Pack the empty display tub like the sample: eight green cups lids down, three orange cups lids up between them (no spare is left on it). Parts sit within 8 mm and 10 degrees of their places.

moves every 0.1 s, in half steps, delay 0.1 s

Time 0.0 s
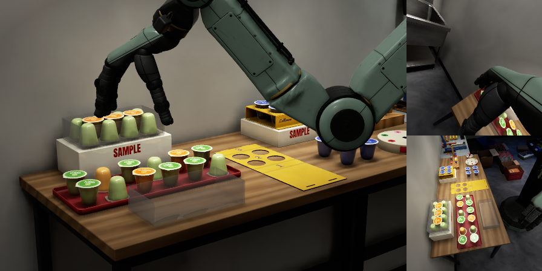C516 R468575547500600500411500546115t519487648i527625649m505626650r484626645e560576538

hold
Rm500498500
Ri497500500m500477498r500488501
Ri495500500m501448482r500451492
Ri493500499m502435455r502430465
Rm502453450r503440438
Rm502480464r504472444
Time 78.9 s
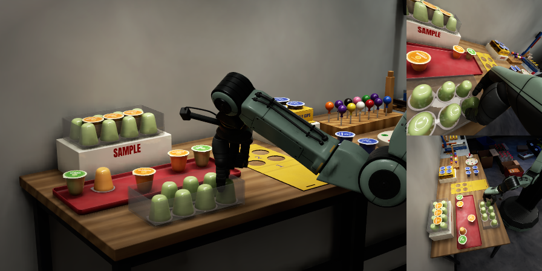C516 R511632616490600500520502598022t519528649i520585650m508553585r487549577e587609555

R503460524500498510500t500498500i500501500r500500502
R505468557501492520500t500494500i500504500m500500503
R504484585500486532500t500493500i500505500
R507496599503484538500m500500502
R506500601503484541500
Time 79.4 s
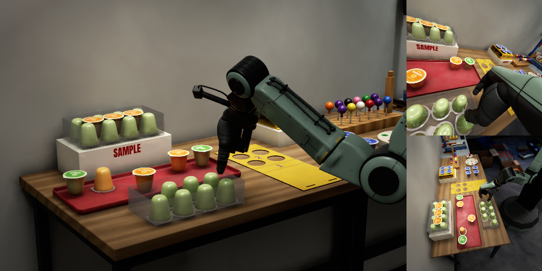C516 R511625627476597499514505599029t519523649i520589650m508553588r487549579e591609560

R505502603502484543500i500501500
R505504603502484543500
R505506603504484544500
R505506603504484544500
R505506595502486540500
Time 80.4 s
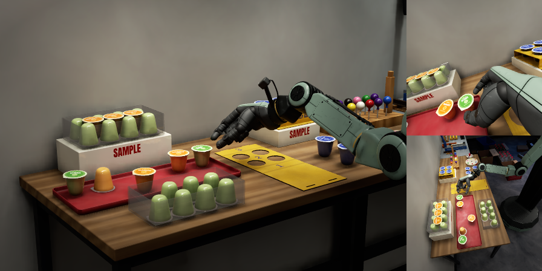C516 R510626678421560485482501598032t519520649i520591650m508553589r487549579e604606582

R501522503
hold
R500502500
hold
hold
R491506496
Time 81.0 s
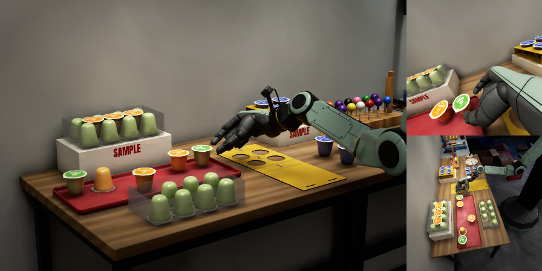C516 R510631680420558485482500598032t519520649i520591650m508553589r487549579e604606583

R479514495
R470522494
R466524493t501501500i500499500
R470522494t501505500i500495500
R479516495
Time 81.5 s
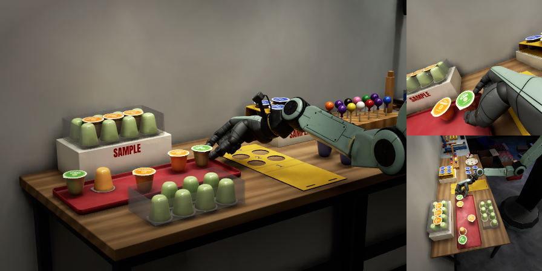C516 R504635679420558485482500598032t519521649i520591650m508553589r487549579e602605583

R487508498t500505500i500495500
R493504500t499504500i500494500
R497502501
Rt500504500i501494500
Rt500501500i500497500
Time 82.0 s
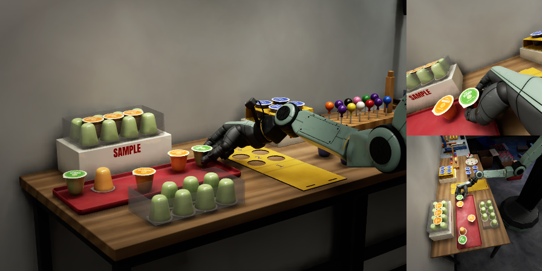C516 R501638678420558485482500598023t519527649i520584650m508553589r487549579e600604584

Rt501505499i501494499m500500499r500500499
Rt501509498i501491497m500500496r500500496
R498492499t501510498i501490497
R500480500t501511498i501489498m500500496r500500496
R504464491505496493500t501511498m500500496r500500497
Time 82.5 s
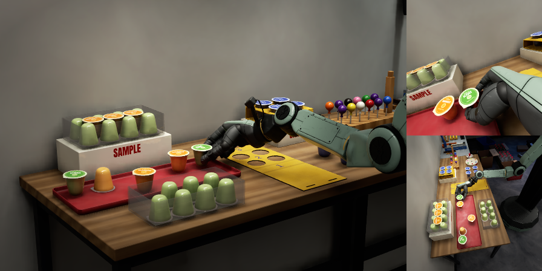C516 R500636678420558485482500598020t519528648i520581650m508553586r487549576e600604584

R512448479511488484500m500500496r500500497
R522456464519482472500m500500496r500501497
R528478452524478461500
R531496444526476455500m500500496r500501497
R532502442526474455500
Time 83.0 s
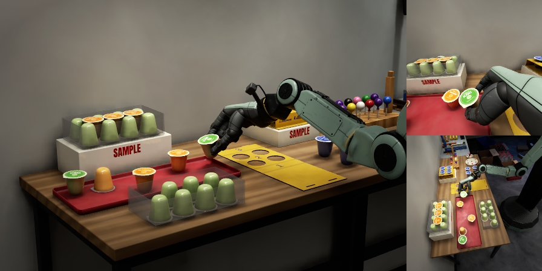C516 R507628669439578487467490594020t519528648i520581650m508553580r486550571e601606580

R531506441526474455500m500500497r500501497
R531504441526474455500m500501498
R530506438526472455500
R531508441526474455500
R531510441526474455500
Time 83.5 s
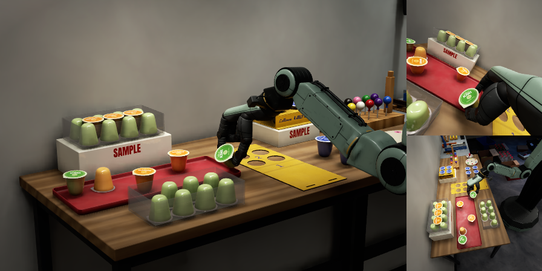C516 R517630653479598501441487580020t519528648i520581650m508554576r486551568e602610571

R530510438526474455500
R532512439525476457500
R531516441524476458500
R526520452517482468500
R518522466509490480500
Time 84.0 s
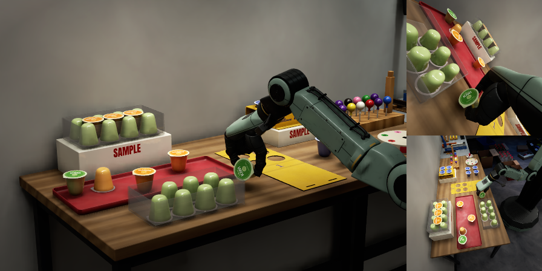C516 R527634638515596525422496562021t519528648i520581650m508554576r486551568e604614559

R511522481505494489500
R505520493
R501516498
R500510500t501510499i501491498r500501499
R500506500t501504499i501496499
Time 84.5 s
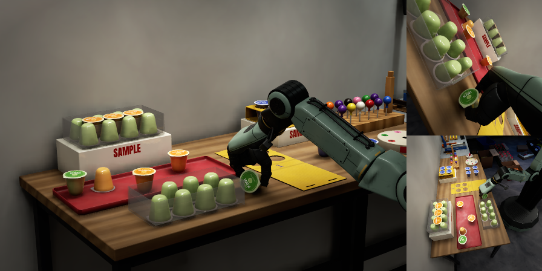C516 R530639635521594529419500559021t519528648i520581650m508554576r486551568e607615555

R500504500t500499500i500501500r500499500
Rr500499501
Rt500499500
Ri500501500
Rt500498500i500502500
Rt500494500i499507500m500499502r500500502
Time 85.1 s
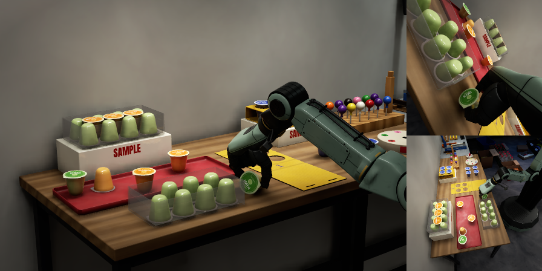C516 R530639635520594528419500559024t519526649i520583650m508554576r486551568e608616554

Rt500493500i499508500m500499507r500498506
Rt500496500i500505500m500498509r500499506
Rt501500500m500499509r500499507
R502500501492500504500t500502500m499500506r500499506
R504498505482500512500m499501504
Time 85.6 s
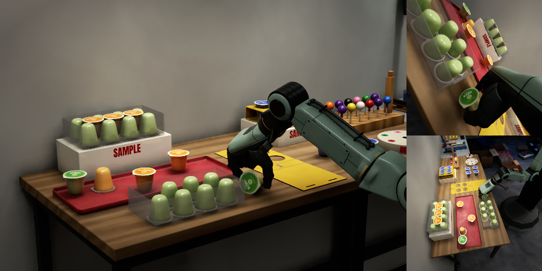C516 R530639635520594528419500559032t519520649i520591650m508552585r486549575e608616554

R506496509471500521500
R511498512461500529500r500500501
R514500515456500533500m500500501
R514502515456500533500
R513502516456500533500
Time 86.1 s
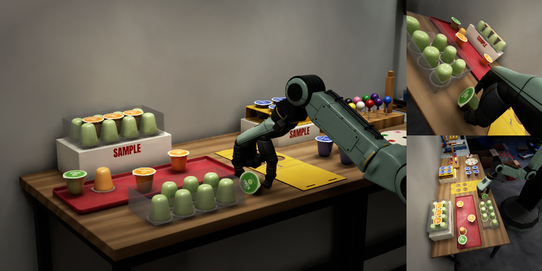C516 R531640636500600499419500559031t519522649i520591650m508553589r487548579e609615561

R512504518456500533500
R512506518456500533500
R511504515456500533500
R509506511457500531500
R506508509457500531500i500498499
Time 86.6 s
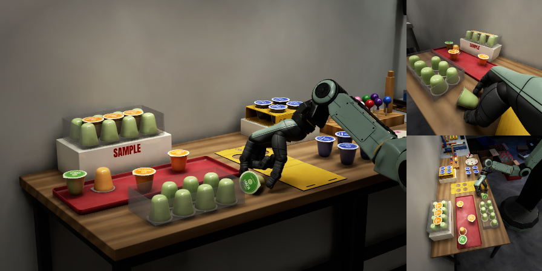C516 R533640639470586458419500558031t519522649i520591650m508552589r487548579e612612572

R505508506460500530500t500504500i500494499
R504508505465502527500t500505500
R502506504475502519500
R502504501484500513500t500504500i500497500
R500500500491500506500t500504500i500497500
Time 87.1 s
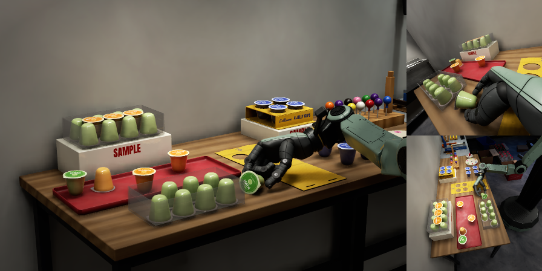C516 R534641640451556433419500559024t519526649i520586650m508552589r487548579e614609581

Rt500504500
R500500500500500500500t500504500i500497500
Rt500504500i500497500
Rt500504500i500497500
Rt500501500i500499500
Rt500505499i500495499m500500498r500500498
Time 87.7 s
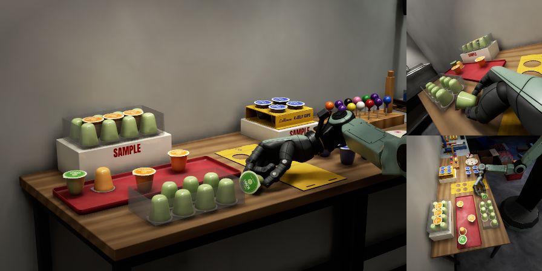C516 R534641640450551431419500559017t520531649i520583650m508552589r487548579e614608582

R498494499t501508498i501491498m500500496r500500496
R498482499t501509498
R500458500508494503500t501510498i501490498m500500496r500500496
R500434500520488506500m500500496r500500497
R490428493529480510500r500500497
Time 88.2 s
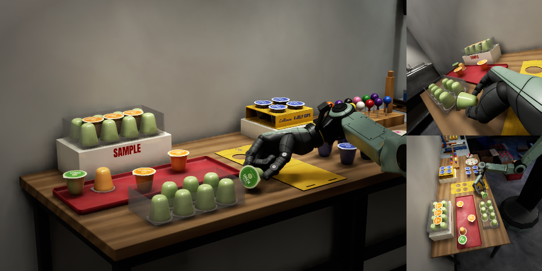C516 R533634640451554432417496556015t520533649i520582650m508552584r487548575e614608582

R479434485537472513500m500500496r500501497
R466446479543470515500
R458460473545470516500m500500496r500501497
R451472469542470517500
R448476466542470517500m500501497r500501497
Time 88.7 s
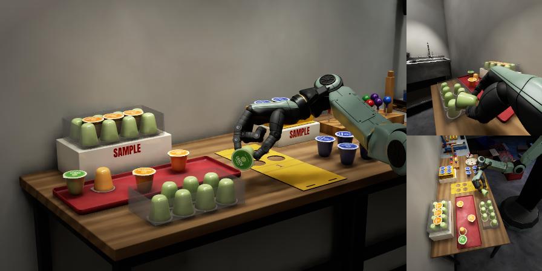C516 R525620635459573445409468525015t520533649i520581650m508553579r487549570e610606584

R448480466543472515500
R448484466543472515500
R449488465543470515500m500501499r500502499
R449488465543470515500
R449490465542472517500
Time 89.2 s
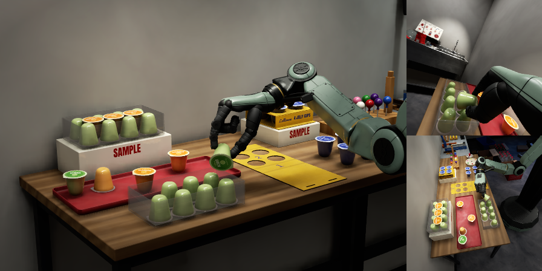C516 R511616626460586468414453482016t520533649i520581650m508554576r486551567e602604584

R449492465542472517500
R447494464543470515500
R449496465543470515500
R449496465543472515500
R451496466545472516500
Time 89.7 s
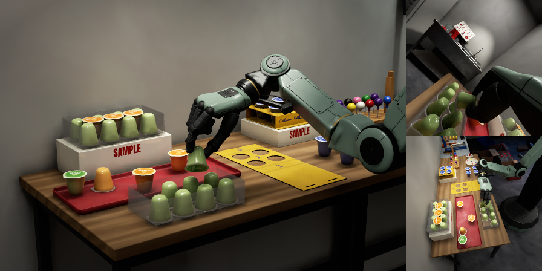C516 R496615617453588493432458440016t520533649i520581650m508554576r486552567e594603581

R451496466545470516500
R451496466543470515500
R449498465543472515500
R449500465543472515500
R449504465537474513500
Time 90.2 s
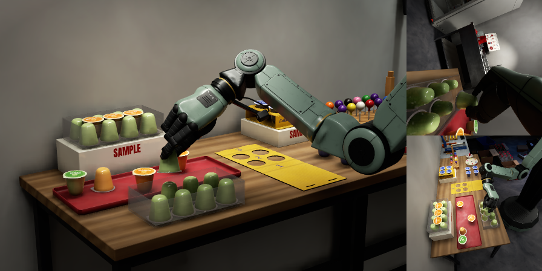C516 R481614608439578514458483411016t520533649i520581650m508554576r486552567e586601577

R448512466531478512500
R463522477522486508500
R485528490509494504500
R499522497
hold
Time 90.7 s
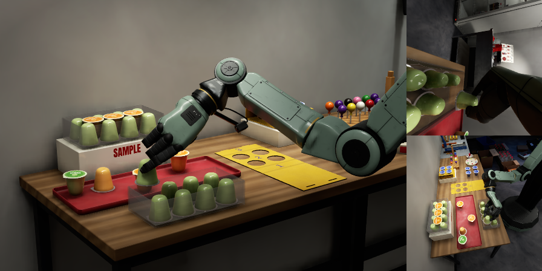C516 R471619603431570520472500404016t520533649i520581650m508554576r486552567e581601573

hold
hold
R502510501499498497500
R501524503501498496500
R501538503501498496500
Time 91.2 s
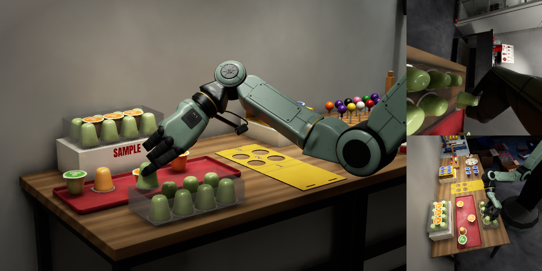C516 R471621603432571519473500404016t520533649i520581650m508554576r486552567e581601573

R499546502498498496500
R497546501
R494538501t500507499i501493499
R496528499t500502500i500498500
R497518501t500499500i500501500
